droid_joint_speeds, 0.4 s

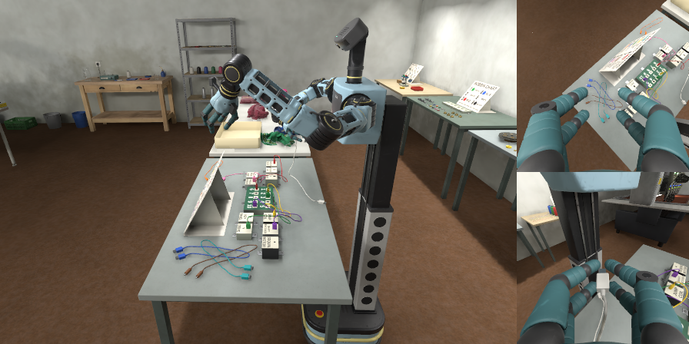R joints 34 83 -62 113 -39 90 156, 233 -226 350, -61 72 -34, 76 65 0, 5, tips 19 -11 131, 19 10 131, -19 14 132, -19 -15 132. L joints 87 57 -46 71 -88 99 -119, 574 361 593, 39 -40 -83, -71 -70 0, 40, tips 19 28 131, 19 -28 131, -19 -28 131, -19 28 131. Torso joints 900. Base. Camera 388 1355 888, 5 -90 -43, -100 -4 -2

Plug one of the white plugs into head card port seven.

[-0.07, 0.29, 0.04, 0.08, 0.46, -0.69, -0.51, 0.96, 0.000, 0.000, 0.000, 0.000, 0.000, 0.000, 0.000, 0.000, 0.000, 0.000, 0.000, 0.000, 0.00, 0.00, 0.00, 0.01, 0.00, 0.00, 0.01, 0.64, 0.000, 0.000, 0.000, 0.000, 0.000, 0.000, 0.000, 0.000, 0.000, 0.000, 0.000, 0.000, 0.000, 0.000, 0.000, 0.000]
